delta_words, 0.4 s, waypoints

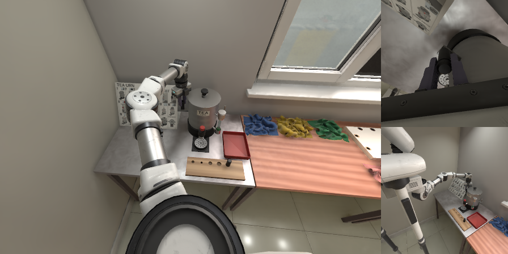R -50 527 671, 0 100 1, 71 0 70, 23. Base. Camera 742, 0 74 67, 100 0 0

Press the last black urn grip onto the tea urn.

R up 13 tipaway 0 open 15 B500500500
